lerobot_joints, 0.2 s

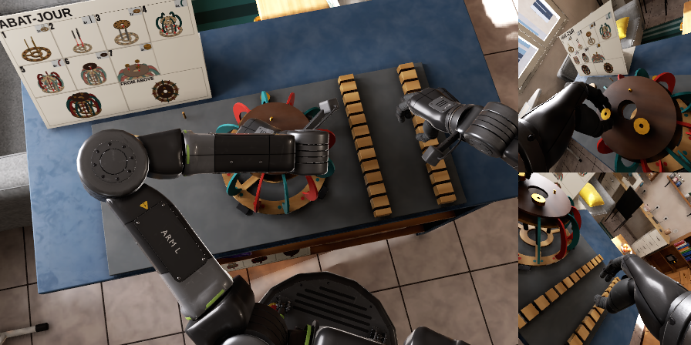R joints 94 22 -93 91 78 -53 24, 513 40 211, 0 0 -100, 65 76 0, 36, tips 15 22 124, 23 72 125, 6 72 125, -10 40 66, -21 39 60. L joints 121 56 -124 129 73 -101 139, 374 324 208, -1 0 -100, -31 -95 0, 18, tips 15 -30 124, 24 -63 125, 6 -63 125, -10 -40 61, -21 -40 55. Torso joints 323. Base. Camera 73 224 1165, 25 9 -96, 31 -95 -1
{"right_j1.pos": 93.6, "right_j2.pos": 21.7, "right_j3.pos": -92.7, "right_j4.pos": 90.7, "right_j5.pos": 78.0, "right_j6.pos": -53.4, "right_j7.pos": 24.3, "right_grip.pos": 37, "right_thumb_x.pos": 14.8, "right_thumb_y.pos": 21.5, "right_thumb_z.pos": 124.2, "right_index_x.pos": 23.5, "right_index_y.pos": 72.3, "right_index_z.pos": 125.1, "right_middle_x.pos": 6.4, "right_middle_y.pos": 72.1, "right_middle_z.pos": 124.8, "right_ring_x.pos": -10.1, "right_ring_y.pos": 40.3, "right_ring_z.pos": 66.1, "right_little_x.pos": -21.2, "right_little_y.pos": 39.0, "right_little_z.pos": 59.7, "left_j1.pos": 120.6, "left_j2.pos": 56.4, "left_j3.pos": -124.4, "left_j4.pos": 128.5, "left_j5.pos": 73.1, "left_j6.pos": -101.4, "left_j7.pos": 139.3, "left_grip.pos": 19, "left_thumb_x.pos": 15.4, "left_thumb_y.pos": -30.1, "left_thumb_z.pos": 124.3, "left_index_x.pos": 24.0, "left_index_y.pos": -62.7, "left_index_z.pos": 124.9, "left_middle_x.pos": 6.0, "left_middle_y.pos": -63.4, "left_middle_z.pos": 124.9, "left_ring_x.pos": -9.7, "left_ring_y.pos": -40.4, "left_ring_z.pos": 61.5, "left_little_x.pos": -21.1, "left_little_y.pos": -40.0, "left_little_z.pos": 55.1, "t1.pos": 322.8, "forward.pos": 0.0, "left.pos": 0.0, "turn_left.pos": 0.0}

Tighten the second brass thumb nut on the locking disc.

{"right_j1.pos": 93.6, "right_j2.pos": 21.6, "right_j3.pos": -92.7, "right_j4.pos": 90.5, "right_j5.pos": 78.0, "right_j6.pos": -53.4, "right_j7.pos": 24.1, "right_grip.pos": 37, "right_thumb_x.pos": 15.0, "right_thumb_y.pos": 21.6, "right_thumb_z.pos": 124.9, "right_index_x.pos": 23.5, "right_index_y.pos": 72.7, "right_index_z.pos": 125.8, "right_middle_x.pos": 6.5, "right_middle_y.pos": 72.8, "right_middle_z.pos": 124.8, "right_ring_x.pos": -10.1, "right_ring_y.pos": 40.5, "right_ring_z.pos": 66.0, "right_little_x.pos": -21.0, "right_little_y.pos": 39.0, "right_little_z.pos": 59.8, "left_j1.pos": 123.2, "left_j2.pos": 67.3, "left_j3.pos": -125.8, "left_j4.pos": 135.8, "left_j5.pos": 59.6, "left_j6.pos": -90.8, "left_j7.pos": 112.1, "left_grip.pos": 3, "left_thumb_x.pos": 15.3, "left_thumb_y.pos": -38.2, "left_thumb_z.pos": 122.3, "left_index_x.pos": 23.7, "left_index_y.pos": -61.1, "left_index_z.pos": 125.0, "left_middle_x.pos": 6.1, "left_middle_y.pos": -61.0, "left_middle_z.pos": 124.1, "left_ring_x.pos": -9.7, "left_ring_y.pos": -41.4, "left_ring_z.pos": 59.5, "left_little_x.pos": -21.0, "left_little_y.pos": -40.9, "left_little_z.pos": 53.4, "t1.pos": 322.9, "forward.pos": 0.0, "left.pos": 0.0, "turn_left.pos": 0.0}
